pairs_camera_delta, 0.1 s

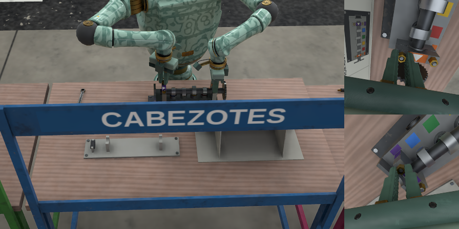R -36 -142 1866, -2 70 71, 89 34 -31, 12. L 177 -109 1837, -1 71 71, -2 -71 71, 12. Base. Camera 1359, 1 -71 -70

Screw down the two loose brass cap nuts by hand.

R: position x=+2 y=+0 z=+1 rotation rx=-0.5 ry=+21.1 rz=+21.1 grip=-4 | L: position x=+0 y=+0 z=-1 rotation rx=-0.7 ry=+20.8 rz=+21.0 grip=-3 | base forward=+0 left=+0 turn_left=+0.0
